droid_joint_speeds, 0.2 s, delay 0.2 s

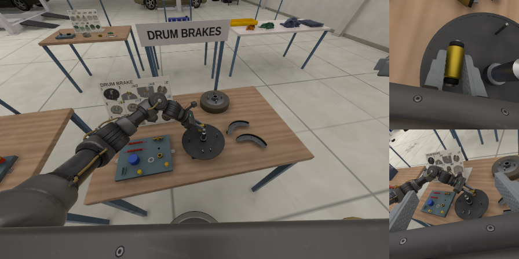R joints 6 81 69 142 -66 31 -38, 345 -341 539, 70 65 -29, 61 -76 -23, 110. L joints 58 10 -56 65 -64 -11 -137, 613 -45 74, 12 -68 -72, -98 -18 0, 23. Torso joints 823. Base. Head -1 51. Camera 126 -2 645, 63 -1 -78, -2 -100 0

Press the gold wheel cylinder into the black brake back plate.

[0.00, -0.01, 0.00, -0.01, -0.01, 0.00, -0.01, 0.00, -0.03, -0.02, -0.04, -0.07, 0.07, 0.02, -0.07, 0.99, 0.000, 0.000, 0.000, 0.00, 0.00, 0.00]
